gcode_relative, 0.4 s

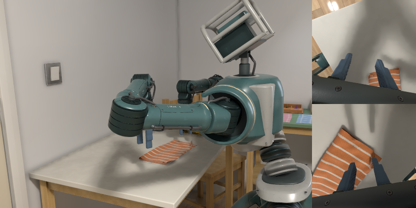R 321 -170 847, 0 0 -100, -73 -68 0, 35. L 328 212 910, 0 0 -100, 86 -52 0, 52. Base. Camera -169 1098 1237, 44 -88 -19, -90 -44 -4

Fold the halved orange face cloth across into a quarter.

T1 G91 G1 X10.1 Y0.9 Z-8.8 A0.0 B0.0 C15.5 S37.4
T2 G91 G1 X11.6 Y52.5 Z12.0 A0.1 B0.4 C-11.6 S59.1
